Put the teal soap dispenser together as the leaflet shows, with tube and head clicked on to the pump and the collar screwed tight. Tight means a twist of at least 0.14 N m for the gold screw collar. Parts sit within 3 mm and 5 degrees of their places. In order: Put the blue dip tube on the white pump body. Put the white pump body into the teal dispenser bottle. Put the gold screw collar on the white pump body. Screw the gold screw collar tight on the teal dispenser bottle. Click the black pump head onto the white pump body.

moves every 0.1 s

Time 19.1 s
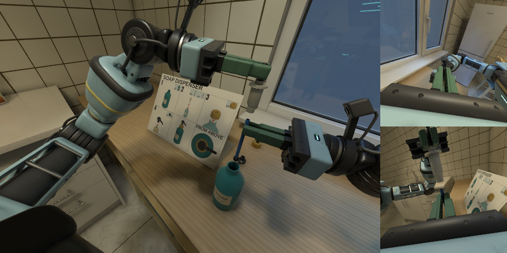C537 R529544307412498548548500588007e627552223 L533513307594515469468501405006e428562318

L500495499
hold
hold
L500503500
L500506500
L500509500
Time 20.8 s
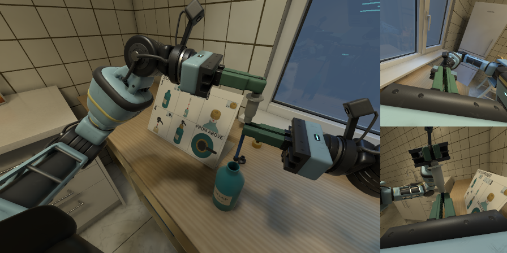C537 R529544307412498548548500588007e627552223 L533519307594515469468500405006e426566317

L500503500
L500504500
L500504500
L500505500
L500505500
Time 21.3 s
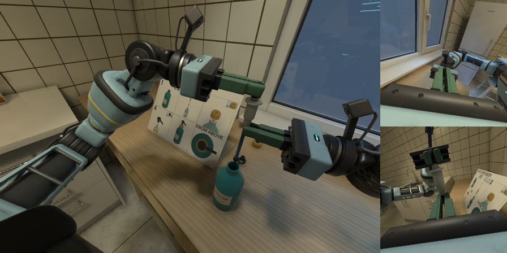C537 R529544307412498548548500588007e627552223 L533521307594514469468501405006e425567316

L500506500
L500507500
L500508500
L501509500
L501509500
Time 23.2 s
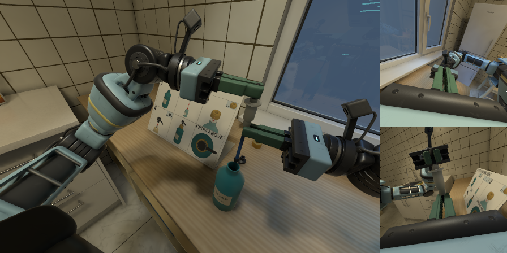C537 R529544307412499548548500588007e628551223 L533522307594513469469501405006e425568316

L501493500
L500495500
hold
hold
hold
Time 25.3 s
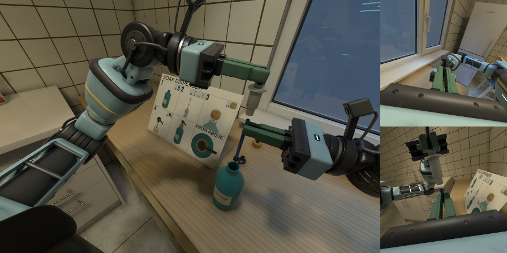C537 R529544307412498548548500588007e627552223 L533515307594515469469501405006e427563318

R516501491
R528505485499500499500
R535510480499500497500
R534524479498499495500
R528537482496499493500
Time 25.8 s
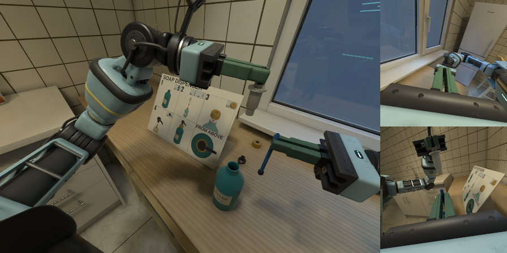C537 R544549299412502548548500588007e633553208 L533515307594515469469501405006e427563318

R518548488495500492500
R510554493495500492500
R504557497496500492500
R502554499496500493500
R502545499
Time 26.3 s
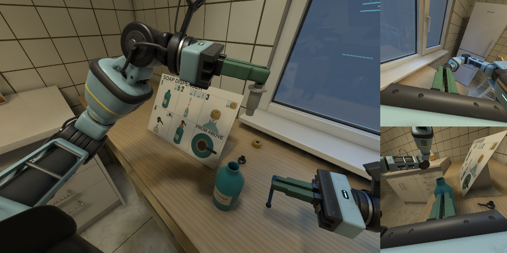C537 R550578295414518547548500588007e633558202 L533515307594515469469501405006e427563318

R502536498499500498500
R503526498
R503517499
R502511499
R501509499
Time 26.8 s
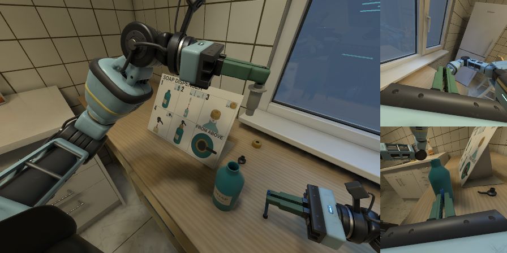C537 R551590294414520547548500588007e632564201 L533515307594515469469501405006e427563318

R502511499
R503514499
R504517499
R504519499
R504517499
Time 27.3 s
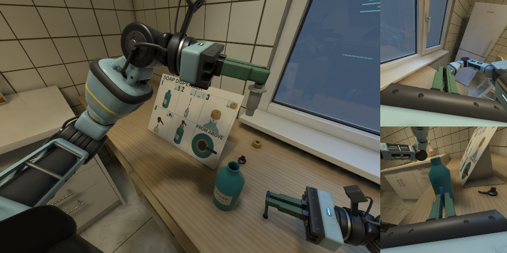C537 R551592294413518547547499588008e632567201 L533515307594515469469501405006e428563318

R505515499
hold
R504513499
hold
hold
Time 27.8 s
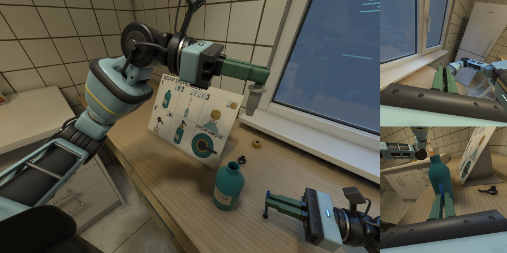C537 R551593294413518547547499588007e632568201 L533515307594515469469501405006e428563318

R502504500
R501495501
R499480501
R497463502500500500500
R497451501502500503500
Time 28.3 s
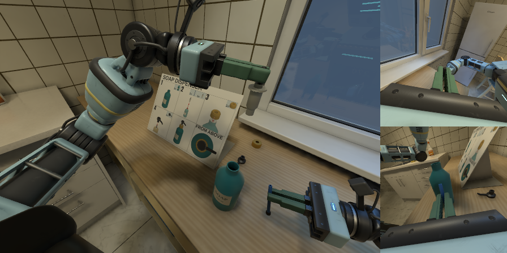C537 R551585294414520547548500588007e633561201 L533515307594515469469501405006e427563318

R498442501504500507500
R495439504505500509500
R489440508505500510500
R478448515505500510500
R468460520505500509500
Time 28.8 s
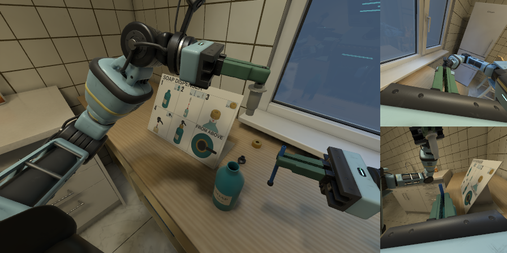C537 R547556297412505548548500588007e633556206 L533515307594515469469501405006e427563318

R464475522504500506500
R466489520502500503500
R475497514
R484500508
R493500504
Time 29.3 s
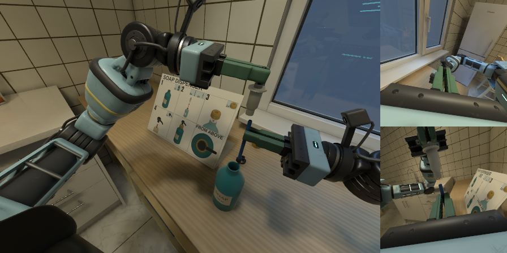C537 R530547307412496548548500588007e627556222 L533515307594515469469501405006e427563318

R498500501
hold
hold
L500503500
R500500500500500501500 L500506500
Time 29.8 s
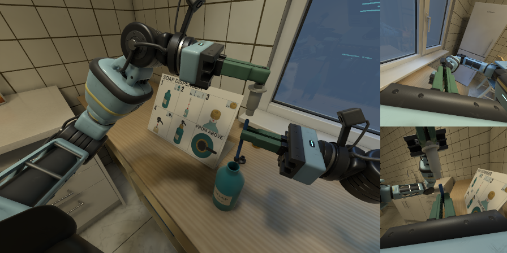C537 R529547307412496548548500588007e627556223 L533515307594515469469501405006e427563318

L500507500
L500507500
L500506500
L500505500
L500505500
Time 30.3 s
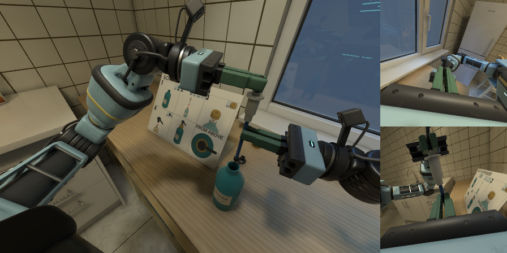C537 R529547307412495548548500588007e627557223 L533519307594515469469501405006e426565317

L500505500
hold
hold
hold
L500501500
L500503500
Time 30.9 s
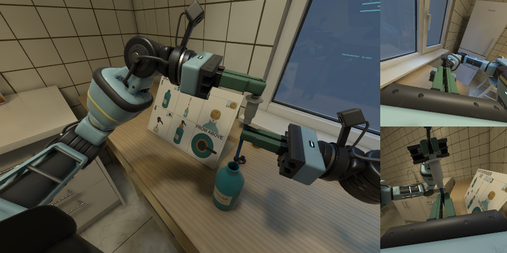C537 R529547307412495548548500588007e627557223 L533520307594515469469501405006e426566317

L500504500
L500505500
L500505500
L501507500
L501508500
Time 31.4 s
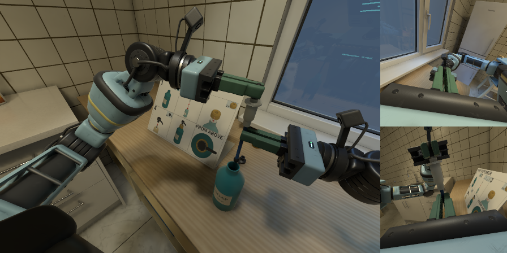C537 R529548307412496548548500588007e627557223 L533522307594514469469501405006e425568316

L501509500
L501510500e496502499
L501512500e496502499
Le498502499
hold
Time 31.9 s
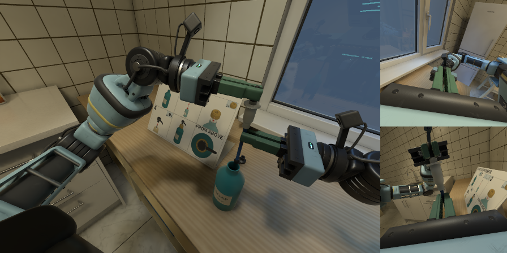C537 R529548307412497548548500588007e627556223 L532523307594513469469501405006e424569316

L502510499
hold
hold
L502505499
L502499499
L501495499
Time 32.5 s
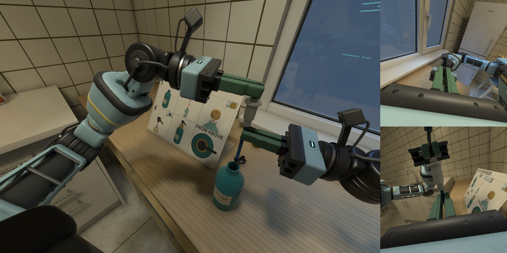C537 R529547307412496548548500588007e627556223 L533522307594514469469501405006e425567316

L501494500
L500495500
hold
hold
R500500500500500500500 L500498500
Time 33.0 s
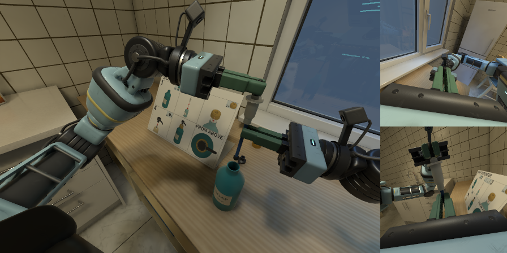C537 R529546307412494548548500588007e627557223 L533520306594515469469501405006e425566317

hold
hold
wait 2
R500502500499500499511
hold
R500501500500500500500
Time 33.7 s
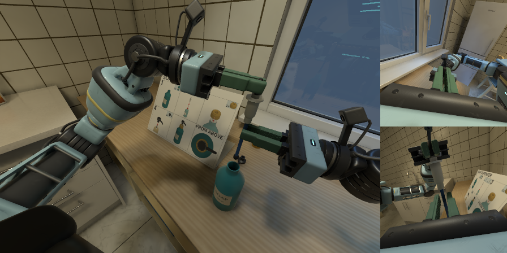C537 R529546307412494548548500588017e627557223 L533520307594515469469501405006e425565317

hold
R500500500500500500540
R505501498499500499540
R513504493499500498538
R522508488
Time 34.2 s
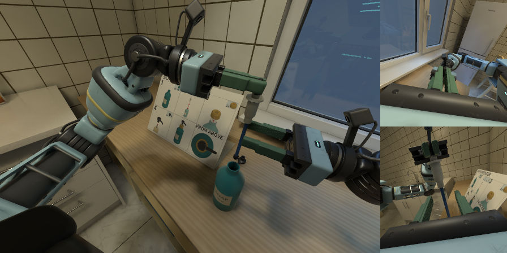C537 R531546307412495548548500588053e628556220 L533520307594515469469501405006e426565317

R528512485
R529522485
R527534486
R524542488
R522544489
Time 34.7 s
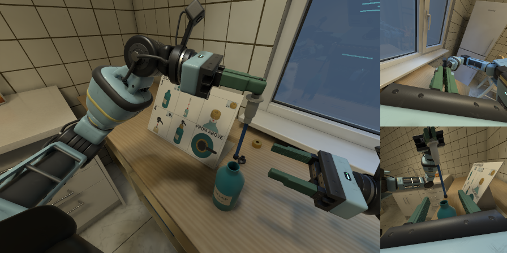C537 R546561298412496548548500588070e631565204 L533520307594515469469501405006e425565317

R518538490
R514529493
R508517496
hold
hold
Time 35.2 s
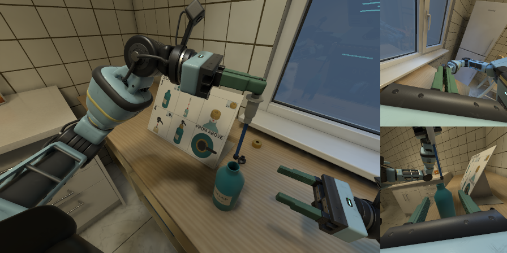C537 R553574295412496548548500588070e631571198 L533520307594515469469501405006e425565317

R500500501501501499500
R502502507505502494500 L499500499
R505505514509504488500 L498501498499500500500
R509508524515506479500 L497501497499500499500
R512510532521507471500 L497501496
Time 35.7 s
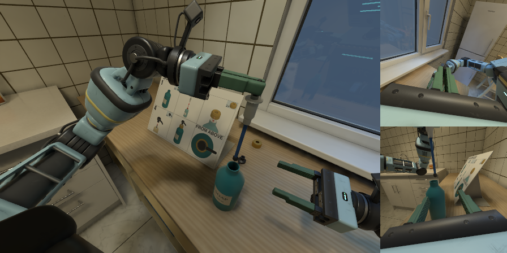C537 R555576301415505552550478584070e631569201 L532520306594514469469500405006e425566317

R513510535523506466500 L497503496499500499500
R515511536522504464500 L497506497
R516510536520502463500 L498512498
R516509536519500463500 L499520499
R516509535518498462500 L500530500
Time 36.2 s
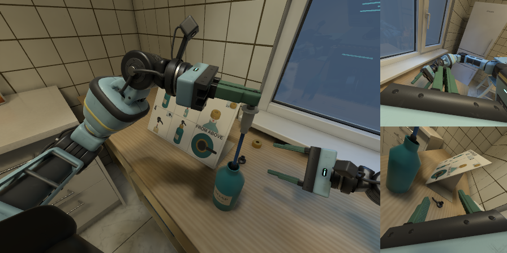C537 R563582320431533564518422560070e630558214 L531526304594513469469500405006e422570315

R516510535516496461500 L500538500
R516510535514494461500 L500543500
R516511534512493461500 L500545500
R516512534510491460500 L500543500
R515513534508489460500 L500538500
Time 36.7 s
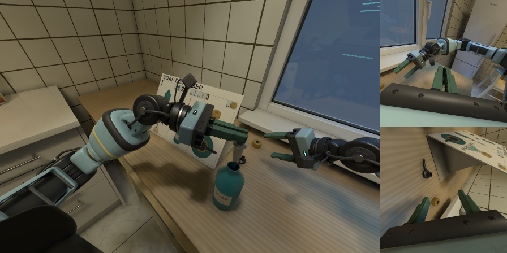C537 R572588340456558569449421534070e624546231 L531548304594513469469500405006e416584307

R514515533506487460500 L500531500
R513517532504486461500 L500525500
R511519531501484462500e469491534 L500519500
R510522529499484463500e465493535 L500516500
R507524527498486469500 L500513500
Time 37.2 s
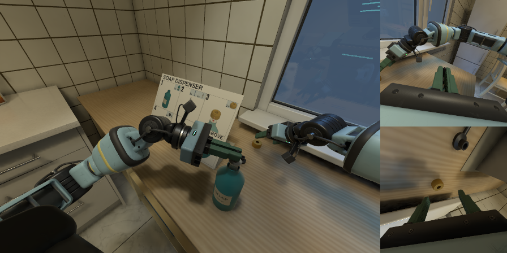C537 R579597357487575564403478507070e608541250 L531562304594513469468500405006e413591302

R505524524497489477500 L500510500
R502521517498494487500 L500506500
R500516510 L500504500
R499509504
hold
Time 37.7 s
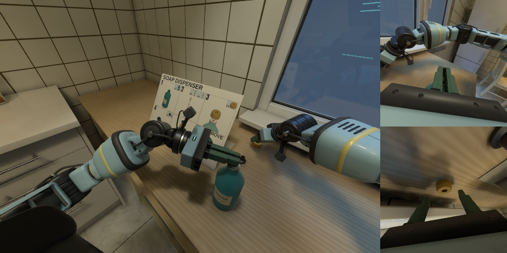C537 R581606366498579562400500496070e596546258 L531565304594513469468500405006e413592300

hold
L500500500
L500500500500500500511
hold
hold
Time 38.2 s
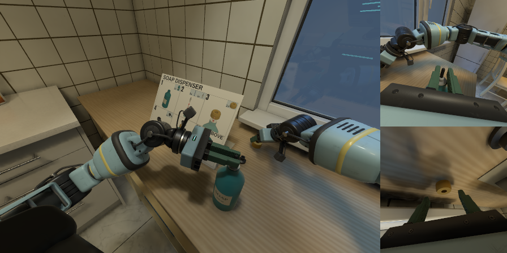C537 R581606366498579562400500497070e596546258 L531565304594513469468500405017e413592300

hold
L499500501500500500523
L492501503
L483503505500500501540
R500500500 L475513507501500502540
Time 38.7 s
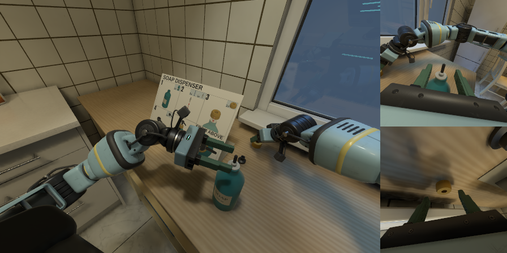C537 R581606366498579562400500497070e596546258 L527566305594514469468500405055e410592299

L472526509502500504540
L480542507502500506540
L490551503502500507527
L496544501502500506500
L498530500502500504500
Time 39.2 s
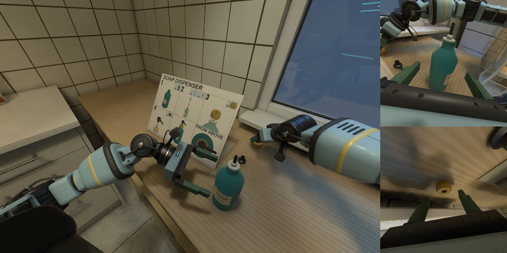C537 R581606366498579562400500497070e596546258 L518588308592525469468500405110e400595292

L499516500
L500505500500500501500
hold
L500500500
R500501500 L501501500
